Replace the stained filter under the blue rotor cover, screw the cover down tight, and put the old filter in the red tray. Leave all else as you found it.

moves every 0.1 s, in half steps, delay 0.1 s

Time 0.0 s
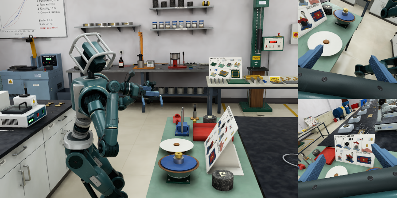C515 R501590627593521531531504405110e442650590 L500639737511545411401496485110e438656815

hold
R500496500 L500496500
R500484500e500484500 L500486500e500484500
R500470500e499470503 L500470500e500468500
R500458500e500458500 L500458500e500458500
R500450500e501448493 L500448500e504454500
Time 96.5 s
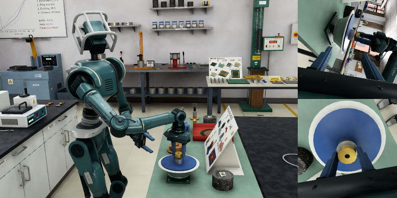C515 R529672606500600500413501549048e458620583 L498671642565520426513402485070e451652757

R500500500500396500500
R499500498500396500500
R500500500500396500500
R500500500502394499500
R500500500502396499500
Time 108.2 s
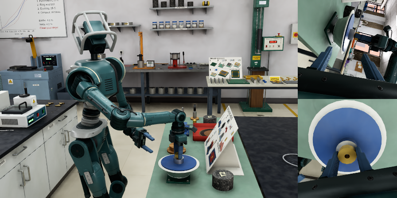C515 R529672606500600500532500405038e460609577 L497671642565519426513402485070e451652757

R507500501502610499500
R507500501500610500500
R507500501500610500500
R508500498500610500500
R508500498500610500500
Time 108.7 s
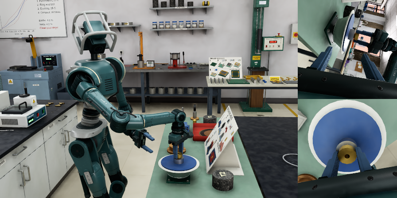C515 R529672606500600500429500430038e459613579 L497671642565519426513402485070e451652757

R505500497500610500500
R505498497500608500500
R505498497500610500500
R505498497500610500500
R504498498501604502500
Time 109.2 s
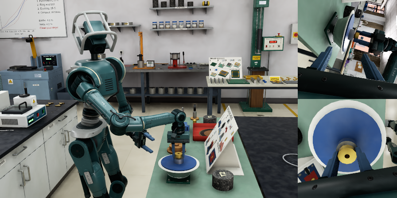C515 R529672606501600500403501523038e458617581 L498671642565519426513402485070e451652757

R504498498501566502500
R504498498501526502500
R500500500500498500500
hold
hold
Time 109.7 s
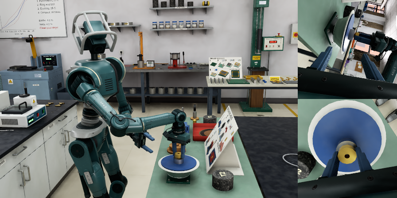C515 R529672606500600500424500565038e458619582 L497671642565519426513402485070e451652757

hold
hold
R500500500500496500526
hold
hold
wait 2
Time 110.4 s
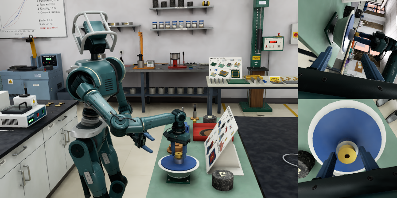C515 R529672606500600500422500563060e458619582 L498671642565520426513402485070e451652757

hold
R500498500
R500480500
R499458498499500498526
R498440488499500489500
R497434472498500479500
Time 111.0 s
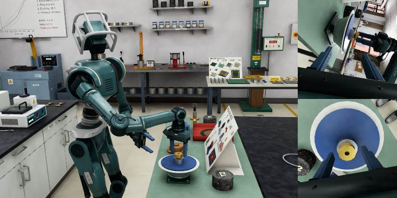C515 R529669606500600500422501563064e458618581 L498671642565520426513402485070e451652757

R497440459495502469500
R496448453494502463500
R495456455494500463500
R496462462494498467500
R497472472497500477500
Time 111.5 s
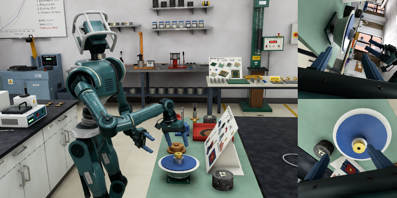C515 R528652596529595495426526563090e445614568 L497671642565519426513402485070e451652757

R499480480498500483500
R499490489499500489500
hold
hold
R500500500
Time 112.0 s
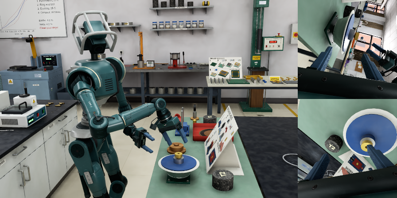C515 R527648591543590493431538562090e438613564 L497671642565519426513402485070e451652757

hold
hold
hold
hold
hold
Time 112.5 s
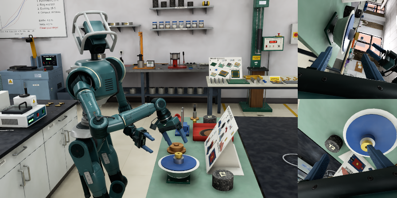C515 R527648591542590493431538562090e438613564 L498671642565520426513402485070e451652757

hold
hold
hold
hold
hold
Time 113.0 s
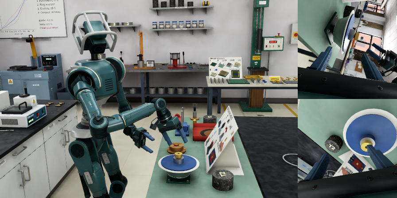C515 R527648591542590493431538562090e438613564 L498671642565520426513402485070e451652757

done
